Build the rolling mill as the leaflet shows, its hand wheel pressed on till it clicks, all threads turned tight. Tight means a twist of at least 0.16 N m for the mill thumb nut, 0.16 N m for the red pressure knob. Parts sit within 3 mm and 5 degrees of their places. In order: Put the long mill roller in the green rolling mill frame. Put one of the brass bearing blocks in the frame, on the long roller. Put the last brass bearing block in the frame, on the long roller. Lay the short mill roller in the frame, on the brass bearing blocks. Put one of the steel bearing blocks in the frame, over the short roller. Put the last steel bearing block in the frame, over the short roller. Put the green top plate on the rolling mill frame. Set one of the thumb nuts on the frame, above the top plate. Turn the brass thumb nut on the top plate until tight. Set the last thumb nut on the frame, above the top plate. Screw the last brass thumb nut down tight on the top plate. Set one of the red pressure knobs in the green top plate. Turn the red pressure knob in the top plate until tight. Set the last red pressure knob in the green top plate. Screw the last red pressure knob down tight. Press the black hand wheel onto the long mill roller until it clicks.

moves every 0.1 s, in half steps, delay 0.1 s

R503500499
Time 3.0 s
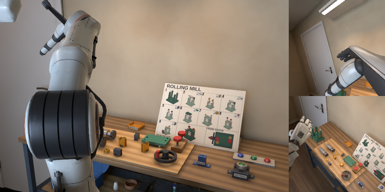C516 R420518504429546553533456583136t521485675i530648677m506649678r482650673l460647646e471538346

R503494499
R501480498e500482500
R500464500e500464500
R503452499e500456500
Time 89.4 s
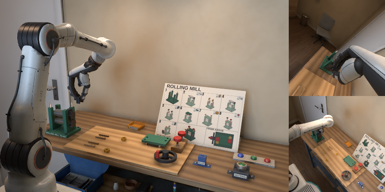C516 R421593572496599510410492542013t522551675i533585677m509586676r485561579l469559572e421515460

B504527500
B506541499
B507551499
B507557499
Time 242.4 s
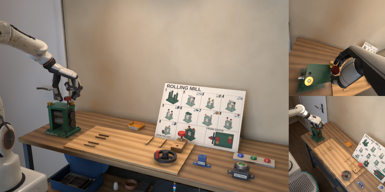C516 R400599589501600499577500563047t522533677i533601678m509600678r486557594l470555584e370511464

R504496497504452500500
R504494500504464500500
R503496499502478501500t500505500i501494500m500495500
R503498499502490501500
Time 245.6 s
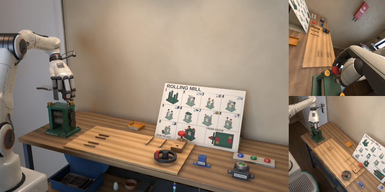C516 R400598589501600501552500415028t508542675i535589679m509593679r486560580l469560572e372526511

Rt501498500i499503500m500501499
Rt501497500i500503500m500501499
Rt504492501i499510500m500506499r500498503l500499502
Rt508493501i499511499m500507499r500498509l501497507
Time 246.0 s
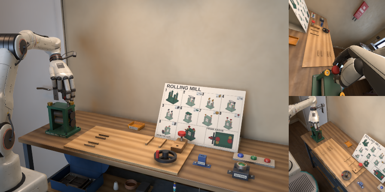C516 R400599589501600501552500415035t510539675i535593679m509596678r486560580l469559572e372526512

Rt509495501i499507499l501498505
Rt507499501i499501500m499501500r500499505l501498507
Ri500498500r500500503l501499506
Rt502500500r500500503
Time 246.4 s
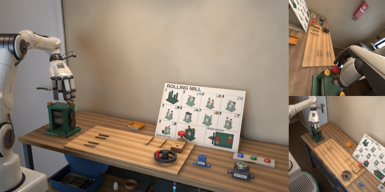C516 R400599590500600501552500415048t519533676i534602678m509602677r486557588l469556580e372526512

Rr500500503
Rt501500500r500500503l500500501
Rr500500503
R500490496
R500474496l501500501
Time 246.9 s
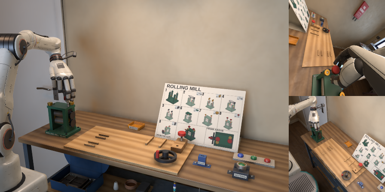C516 R400599590500600501552500415046t521533676i534600678m509601678r486557593l469556584e372526512

R504458495t501497500i500502500m500502500
R514446494
R534448490500498500500
R562466481500492500500
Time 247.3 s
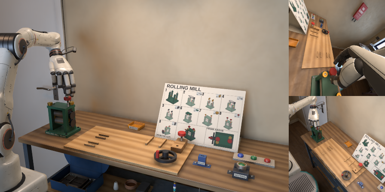C516 R401591589500600501552500415050t521531676i534602678m509602678r486557594l470556585e373526511

R589488472503484499500
R608506465505476498500
R613514463506470496500
R620518462508466493500
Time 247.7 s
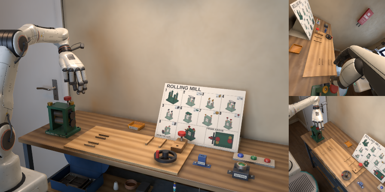C516 R419588584500600502562502421051t521530676i534602678m509603678r486557594l470556585e377522504

R623520461510464489500
R621520461509464486500
R621522461507464486500
R623522461504462487500
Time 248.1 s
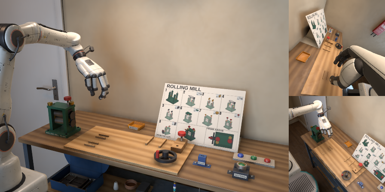C516 R445592577504600508580502440051t522530676i534602678m509603678r486557594l470556585e379516490

R620520462502464487500
R622520463500464487500
R621522465497464488500
R624522464495464491500
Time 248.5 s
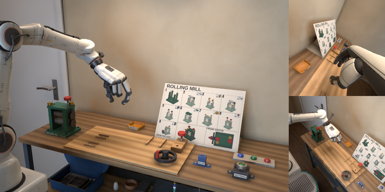C516 R472597569508599510594496465051t522530676i534602678m509603678r486557594l470556585e382514482

R624522464494464495500
R626522465493464497500
R623522466491464500500
R618520468492466503500
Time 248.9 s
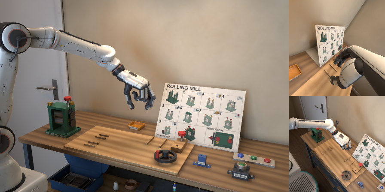C516 R499602561508599507600493493051t522530676i534602678m509603678r486557594l470556585e390516483

R615518469495466502500
R610518471495468502500
R605518471496472503500
R602522472499476502500
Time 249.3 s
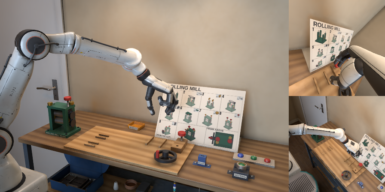C516 R524607555502600501598498519051t522530676i534602678m509603678r486557594l470556585e406523486

R593526474500480500500
R575534478501488498500
R552538485504494497500
R526534492
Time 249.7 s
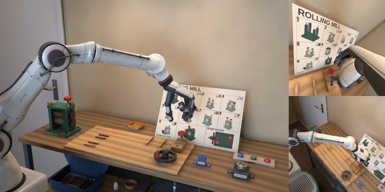C516 R544613549499600499594501534051t522530676i534602678m509603678r486557594l470556585e423533488

R509522495502500496500
R500510500
hold
hold
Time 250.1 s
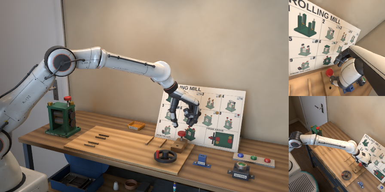C516 R548619548500600500594500535051t522530676i534602678m509603678r486557594l470556585e426536488

R496498500500500500500
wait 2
R498498499
hold
R496498500
R495496502
hold
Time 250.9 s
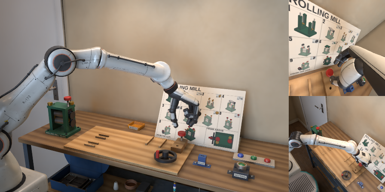C516 R547619548500600500594500535051t522530676i534602678m509603678r486557594l470556585e426536488

hold
hold
R495514502
R491530505
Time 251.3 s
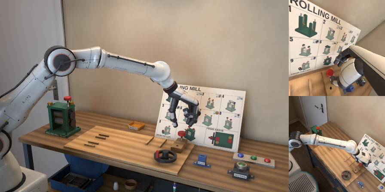C516 R547619548500600500594500535051t522530676i534602678m509603678r486557594l470556585e426536488

R491544505
R496544500t500503500i500498500m500498500
R496536498i500499500m500499500
R498524499t500510498i499496499m500496499r500500497l500500498
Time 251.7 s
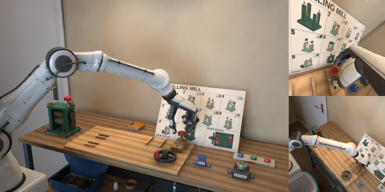C516 R546629549500600500594500535049t522531676i534602678m509602678r486557594l470556585e427537489

Rt500503500i500497500m500497500r500499500l500499500
R496500498t500506499i499497499m500497499r500500499l500500499
Rt500497501i500500501m500500501r500500501l500500501
Rt500501500m500499500
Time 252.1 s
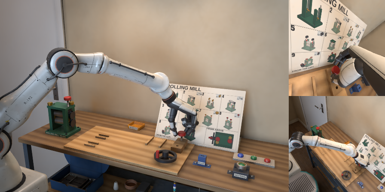C516 R546631549500600500594500535040t522537676i533598677m509598677r486557593l470555584e427538490

R498498499t500506499i500497500m500497500r500500498l501500498
Rt500502500i500496500m500496500r500500501l501500500
Rt500502501i500495500m500496501
Rt500500501i500496500m500496500
Rt500502501i500495500m500495500
